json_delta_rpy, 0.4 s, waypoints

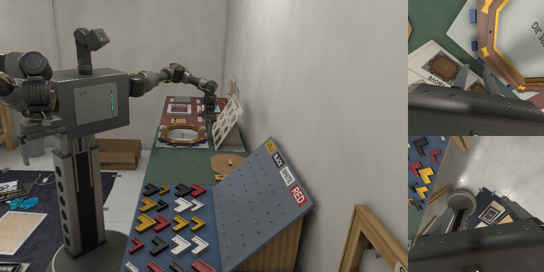R 448 -372 1173, 0 0 -100, 0 -100 0, 110. L 158 772 890, 0 0 -100, -96 28 0, 33. Base. Camera 1447 -756 1643, -61 70 -37, 74 67 5

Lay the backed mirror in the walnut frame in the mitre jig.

{"right": {"position": {"x": 2.4, "y": -2.8, "z": -1.8}, "rotation": {"roll": 0.1, "pitch": 0.1, "yaw": 0.0}}, "left": {"position": {"x": 85.6, "y": -85.8, "z": -6.2}, "rotation": {"roll": 0.1, "pitch": -0.4, "yaw": -41.7}}}
